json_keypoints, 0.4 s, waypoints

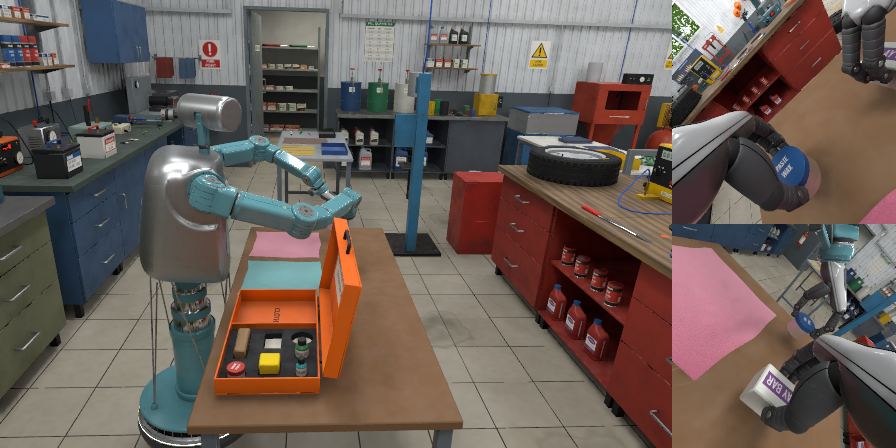R 599 -1 876, 0 0 -100, 22 98 0, 38, tips 15 19 124, 21 72 125, 4 73 125. L 630 191 883, 0 0 -100, -96 26 0, 50, tips 15 -15 124, 21 -80 125, 3 -80 125. Base. Camera 21 -1686 1580, 29 89 -34, 95 -30 3
{"right": {"points": [599.1, -0.5, 996.3, 592.7, -29.5, 876.5, 605.6, 27.5, 876.2], "thumb": [15.3, 19.1, 124.2], "index": [20.7, 72.2, 125.3], "middle": [3.7, 72.8, 125.2]}, "left": {"points": [629.5, 191.1, 1002.7, 595.7, 200.2, 882.7, 663.7, 181.7, 882.8], "thumb": [15.3, -14.6, 124.5], "index": [21.0, -79.9, 125.5], "middle": [3.5, -80.3, 125.3]}, "base": [0.0, 0.0, 0.000]}

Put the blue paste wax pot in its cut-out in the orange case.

{"right": {"points": [557.4, -27.5, 1063.6, 551.3, -49.0, 943.6, 563.9, -7.0, 943.5], "thumb": [16.4, 41.3, 119.1], "index": [20.2, 56.7, 122.0], "middle": [4.0, 64.5, 123.1]}, "left": {"points": [587.1, 160.4, 1065.0, 561.1, 168.8, 945.0, 613.9, 151.6, 945.1], "thumb": [16.6, -39.3, 119.5], "index": [20.3, -64.1, 123.3], "middle": [3.9, -70.7, 123.4]}, "base": [0.0, -0.1, 0.000]}
